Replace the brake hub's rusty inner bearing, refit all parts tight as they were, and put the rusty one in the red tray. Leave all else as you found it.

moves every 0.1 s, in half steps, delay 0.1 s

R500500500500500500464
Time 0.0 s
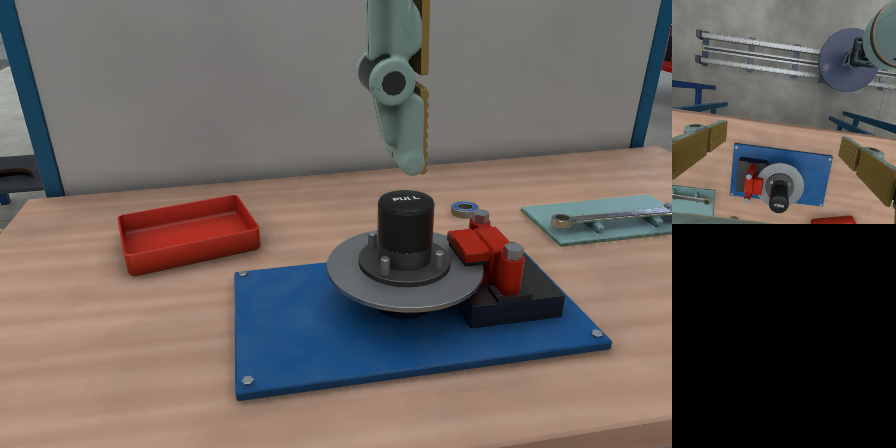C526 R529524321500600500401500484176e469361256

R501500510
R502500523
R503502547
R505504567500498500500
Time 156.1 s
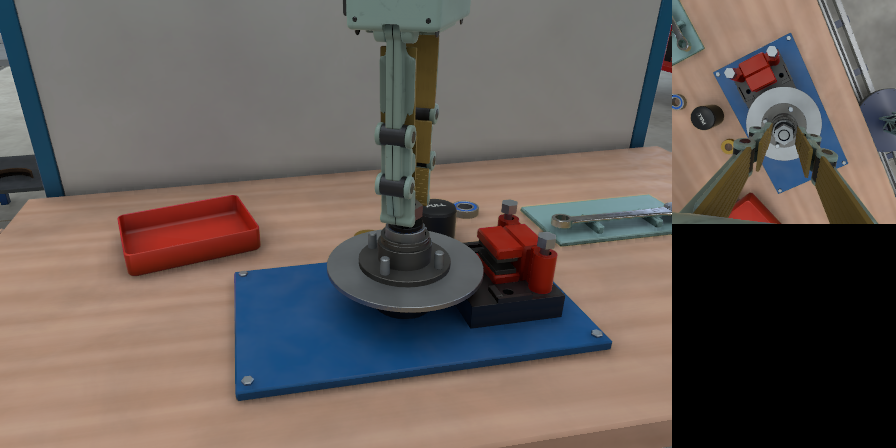C526 R515555381500600500446500416043e475389305

R500500500500580500500
R500500500500580500500
R500500500500580500500
R500500500500580500500
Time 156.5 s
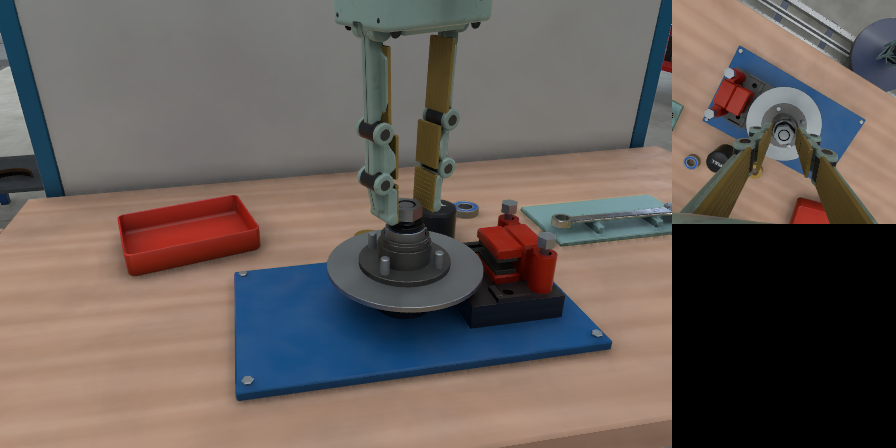C526 R515555381500600500408500462042e475389305

R500500500500580500500
R500500500500580500500
R500500500500580500500
R500500500500580500500
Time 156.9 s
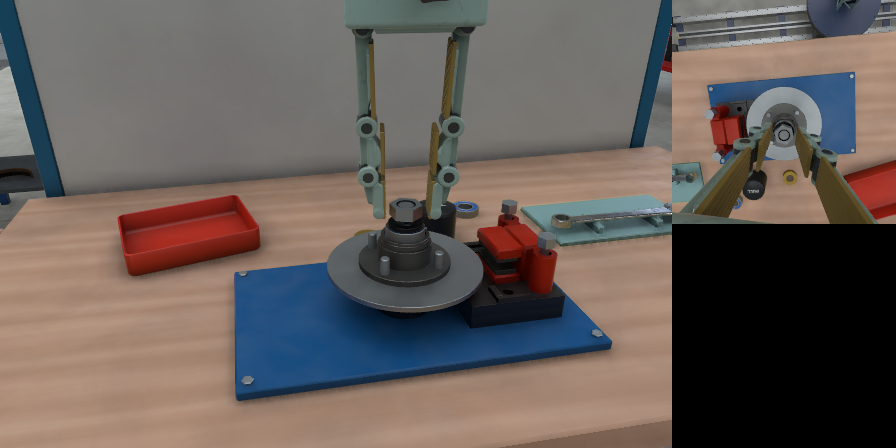C526 R515555381500600500402500521043e475389305

R500500500500580500500
R500500500500570500500
R500500500500538500500
R500500500500512500500
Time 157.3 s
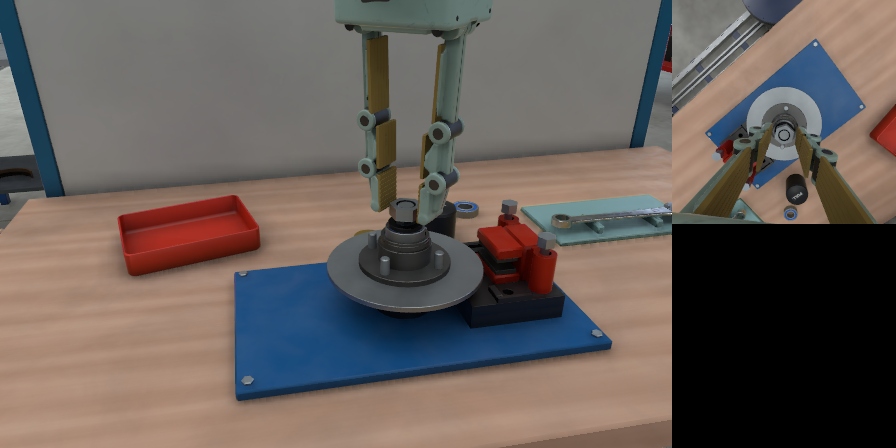C526 R515555381500600500427500569042e475389305

hold
hold
R500500500500498500460
R500500500500498500460
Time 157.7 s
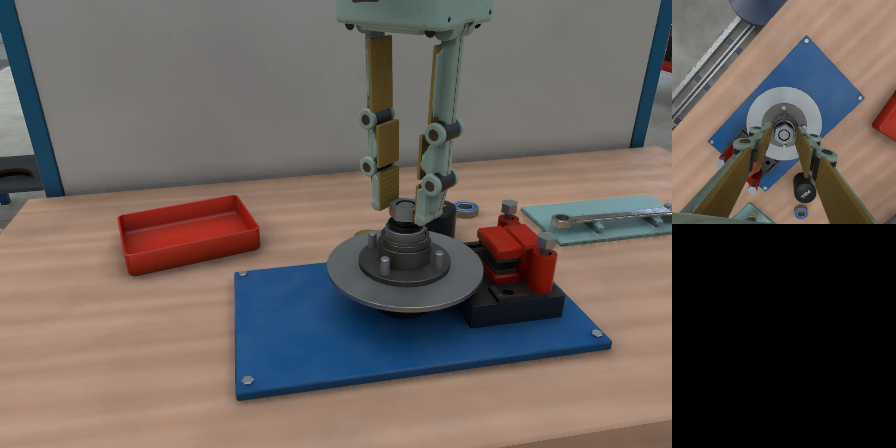C526 R515555381500600500428500570043e475389305

R500500500500500500460
R500500500500500500469
hold
hold
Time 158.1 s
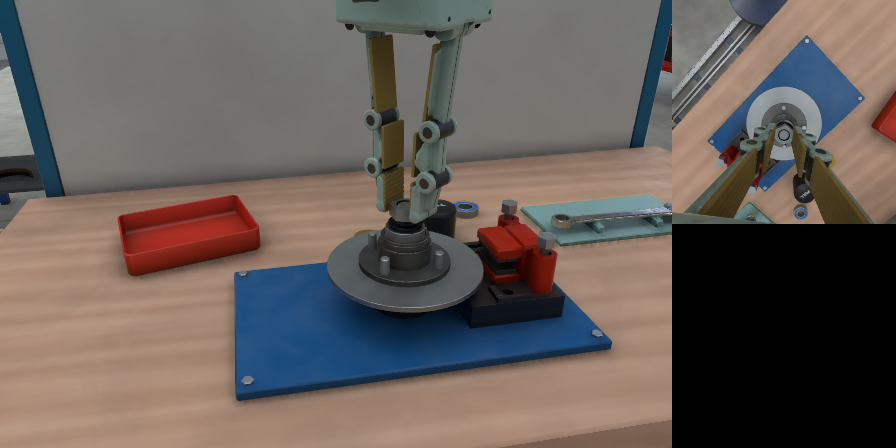C526 R515555381500600500428500569029e475389305

R500500500500490500500
R500500500500460500500
R500500500500430500500
R500498500500418500500
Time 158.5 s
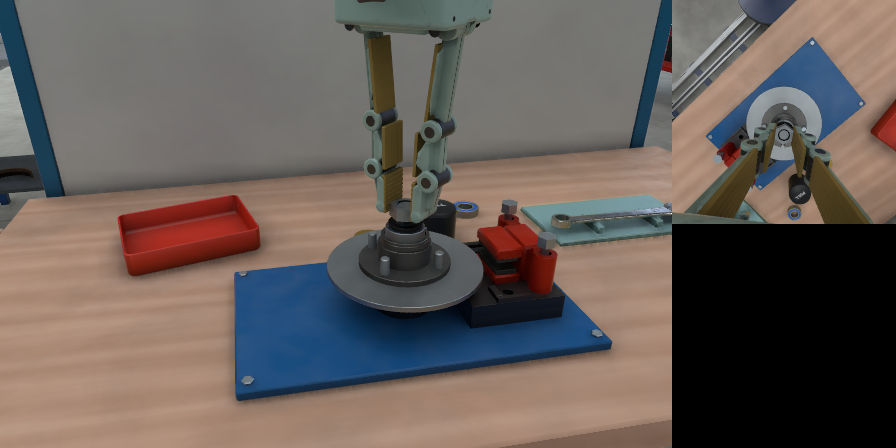C526 R515555381500600500416500554028e475389305

R500498500500418500500
R500498500500418500500
R501498499500418500500
R501498499500418500500
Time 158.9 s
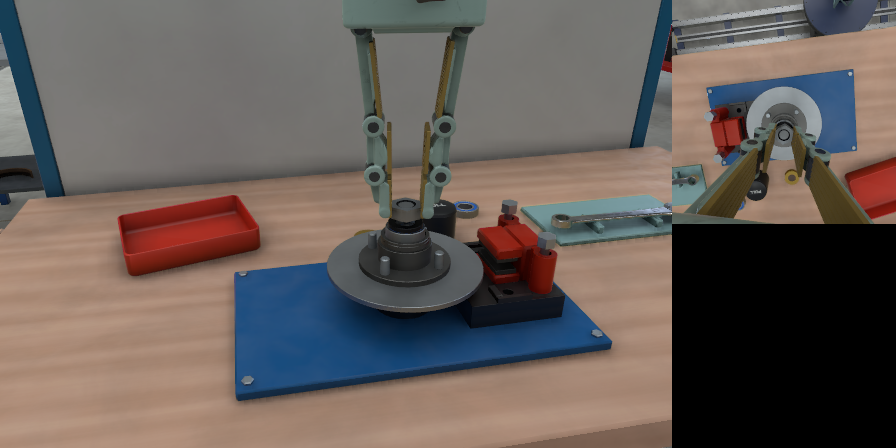C526 R515555381500600500400500494028e475389305

R500498500500420500500
R500496500500418500500
R500496500500418500500
R501496499500418500500
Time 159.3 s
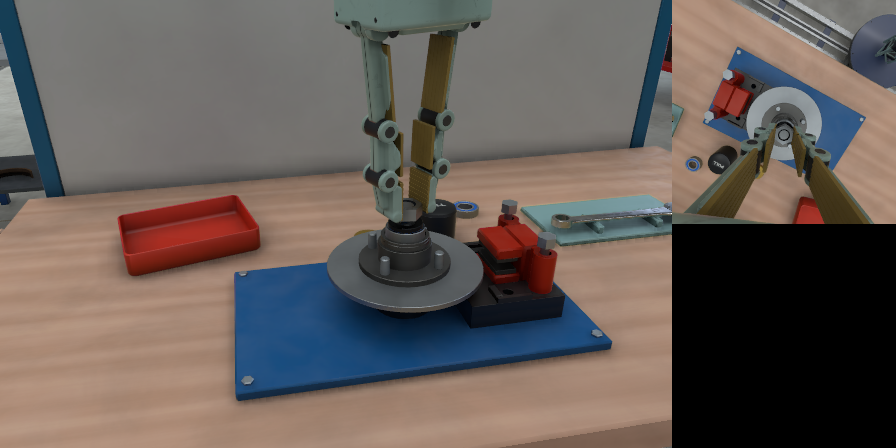C526 R515555381500600500422500438028e475389305

R501496499500418500500
R501496499500418500500
R500496500500418500500
R500494500500418500500
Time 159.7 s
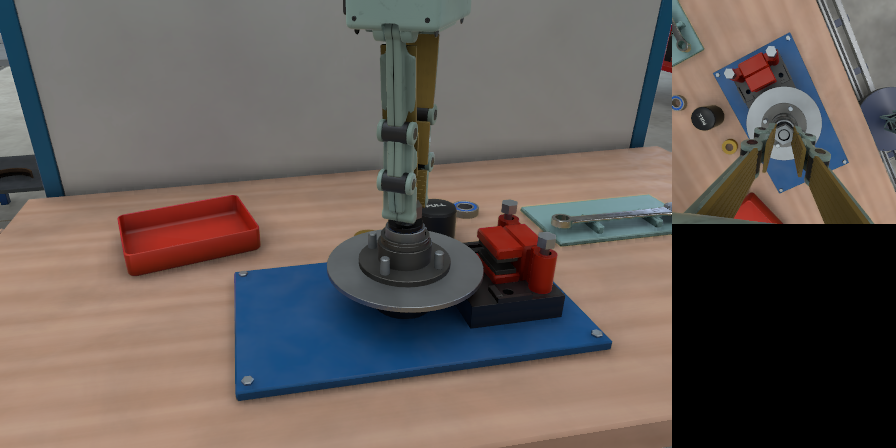C526 R515555381500600500472500404028e475389305

R500494500500418500500
R501494499500418500500
R501494499500418500500
R500494500500418500500
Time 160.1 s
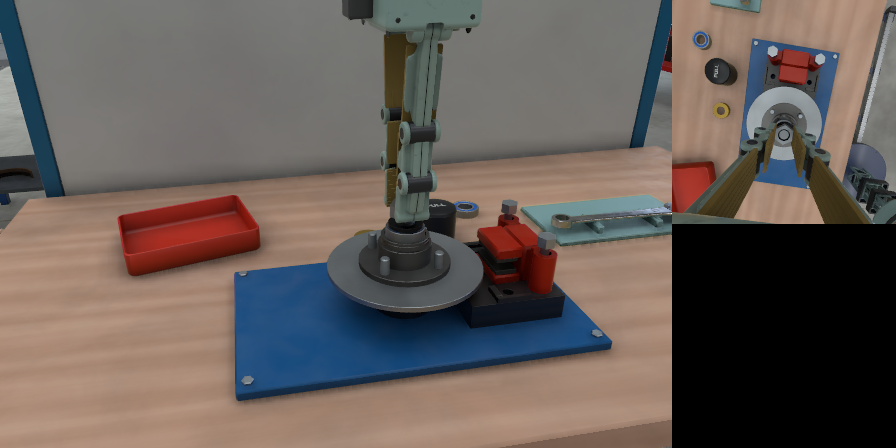C526 R515555381500600500533500406028e475389305

R500494500500428500500
R500494500500460500500
R500494500500488500500
hold
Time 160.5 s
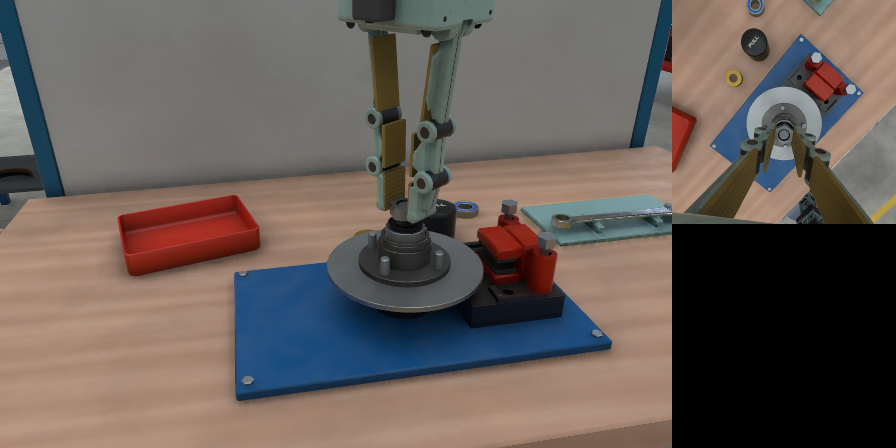C526 R515555381500600500568500427028e476389305

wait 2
R500496500
R500498500
R500500500500500500514
hold
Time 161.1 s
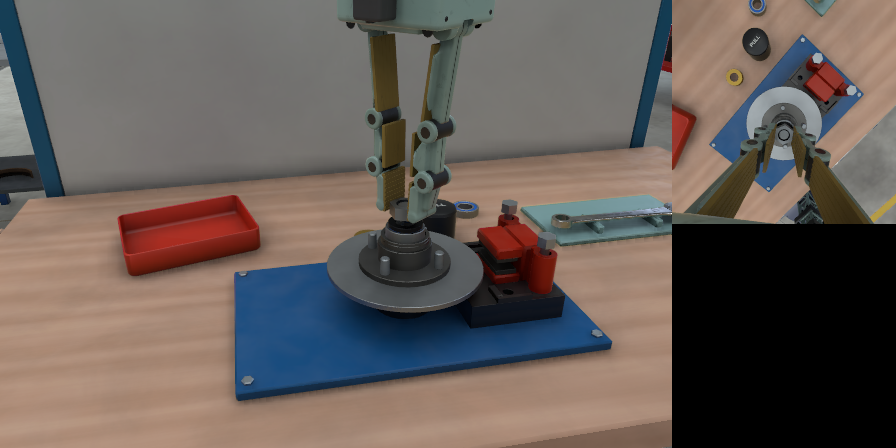C526 R515555381500600500568500427028e476389305

hold
hold
R500500500500506500500
R500500500500534500500
